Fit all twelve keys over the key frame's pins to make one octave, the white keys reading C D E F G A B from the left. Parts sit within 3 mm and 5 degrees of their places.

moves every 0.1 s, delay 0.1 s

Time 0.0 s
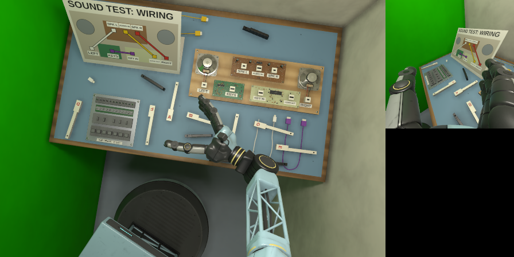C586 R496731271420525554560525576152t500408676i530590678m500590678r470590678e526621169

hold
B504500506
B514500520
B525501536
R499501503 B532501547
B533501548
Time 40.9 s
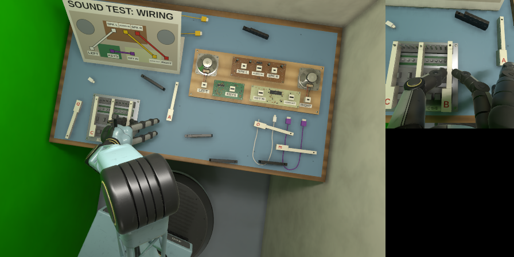C586 R433788278509585553599499484009t500482676i530619662m500514678r470616664e477625233

R501504500
R500503500
hold
hold
hold
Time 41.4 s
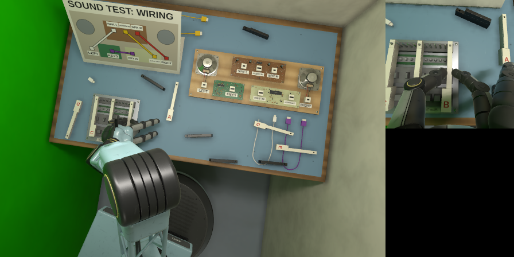C586 R433790278509585552599499484009t500482676i530619662m500514678r470616664e477627235

Rt500501499m500499499
Rt500501500m500499500
Rt500499500m500501500
hold
Rt500498500m500501500
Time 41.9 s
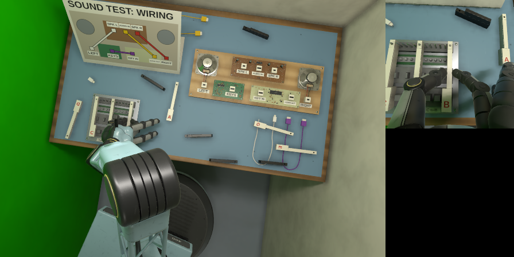C586 R433790278509585553599499484010t500482676i530619662m500515679r470616664e477627235

Rt500498500m500501500
Rt500496500i500502499m500504500r500502498
Rt500498500i500503497r500505496
Ri500504496r500507495
Rr500506495
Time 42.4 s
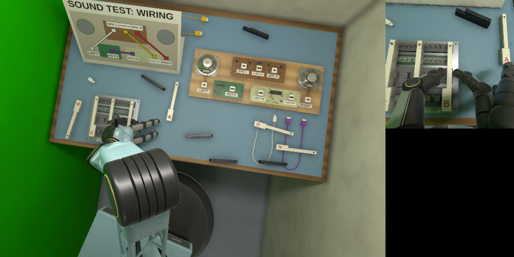C586 R433790278509585552599499484017t500478676i530620661m500519679r470618662e477627235

Ri500503498
Rt500500499m500500499r500502498
hold
hold
R500495500
R501488499
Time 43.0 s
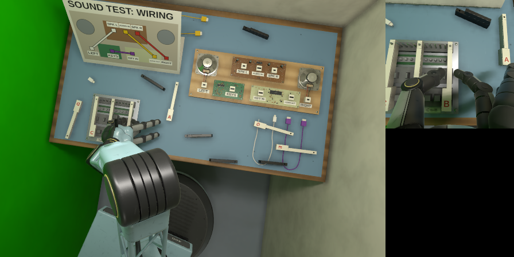C586 R433790278509585553599499484018t500478676i530625657m500519678r470624657e477627235

R504482500501500499500
R510479502502500499500
R514481504502500499500
R515488504503500499500
R511495504
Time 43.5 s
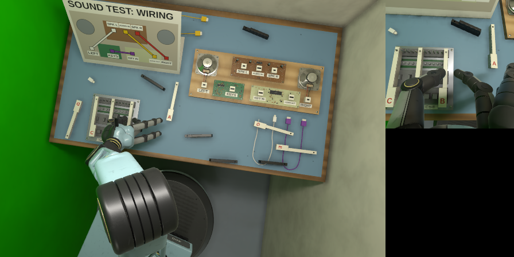C586 R436781279510583554599498484018t500478676i530624657m500519678r470624657e477619225

R505498503
hold
hold
hold
Rt500495502m500505502
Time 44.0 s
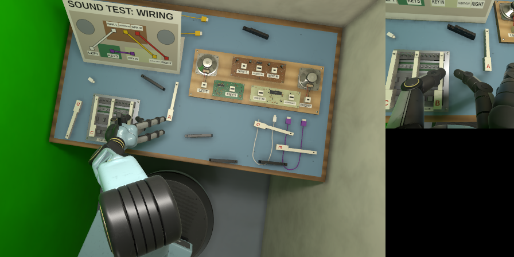C586 R439779280511582556599498484018t500478676i530624657m500519678r470624657e478618223

Rt500471506i500499501m500530505r500499501
Rt500436500i500496502m500562500r500497502
Rt500416483m500574490r500496502
Rt500433478i500500498m500565479r500497501
Rt500458479i500498500m500539482r500498501
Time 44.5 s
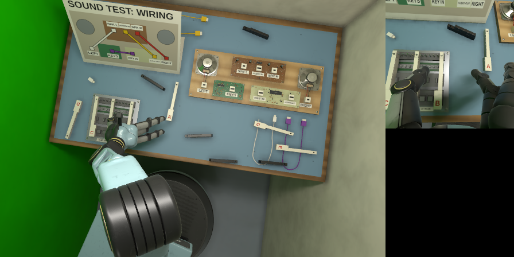C586 R439779280511582556599498484130t500424679i530620660m500577680r470621659e478618224

Rt500480487m500521487
Rt500490493
hold
hold
Rt500498498
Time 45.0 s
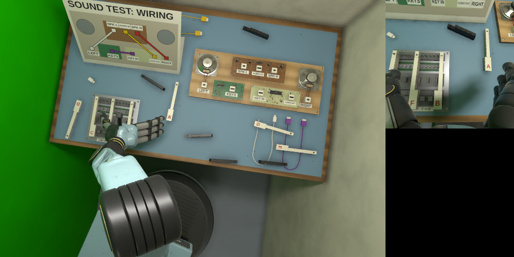C586 R439779280511582556599498484152t500382658i530618660m500618661r470619660e478618224

R502500501t500507506i500497502m500497501r500496501
R507499504501500500500t500511509i500493504m500493503r500492503
R513499507502500500500t500514511i500490507m500490506r500490506
R516499509503500500500t500507506i500489508m500490507r500490507
R518499512504500499500t500506505i500490507m500495504r500494505
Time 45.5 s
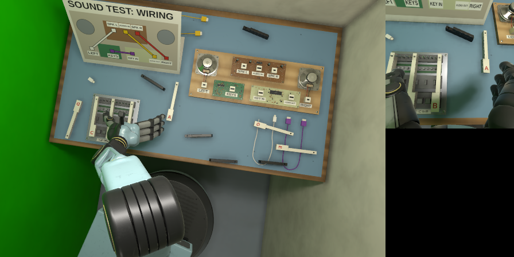C586 R442779282511581557599498484152t500390664i530611664m500611664r470611664e480618223

R525499518505500499500t500504503m500496504r500495504
R534500521505500499500m500496503r500495503
R544500520506500498500m500496503
R550500515507500498500m500497502
R553500508507500498500
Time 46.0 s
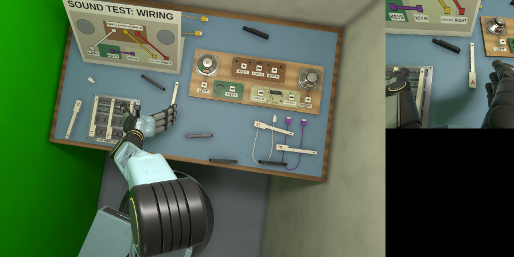C586 R458779291513576564599497484152t500396669i530602671m500603670r470602671e491621223

R555500502506500498500
R555500499506500498500e544509484
R555501497506500499500e544509482
R556501496505500499500e540508480
R555500495504500498500
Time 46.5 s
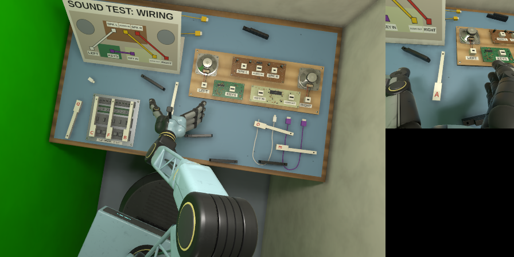C586 R487779293515568571599496484152t500396669i530602671m500602671r470601671e512625216

R554500493504500498500
R554501491503500499500
R554500487503500499500
R553499484
R551500481501500499500
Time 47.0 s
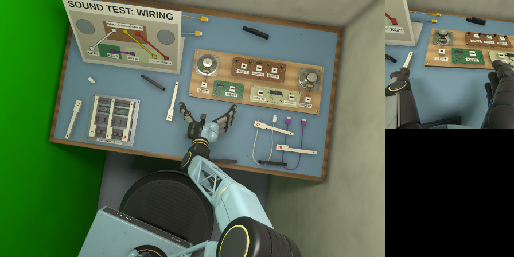C586 R517779289516564575599494484152t500396669i530602671m500602671r470601671e531627202

R550500478
R550500476500500499500
R551500478499500499500
R552500484497501499500
R553500489497501499500
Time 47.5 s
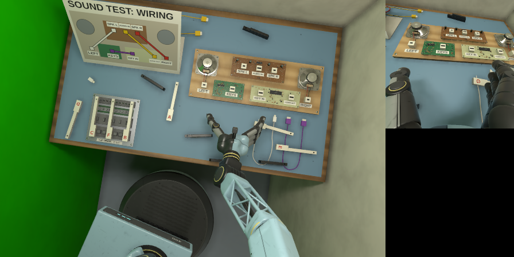C586 R545779277517563576598492484152t500396669i530602671m500602671r470601671e543628182

R554499494496500499500
R554499497496501500500
R550499499496501500500
R543501499497501500500
R534504499497501500500
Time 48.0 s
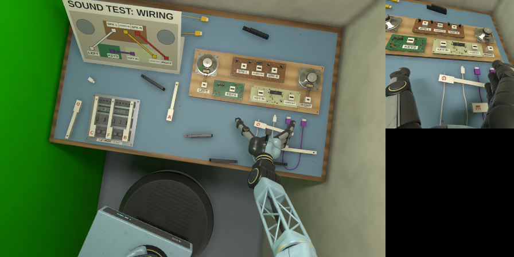C586 R573779274518568571598490484152t500396669i530602671m500602671r470601671e550632168

R525507500
R515508500499500499500
R508509499
R503510500
R500510501
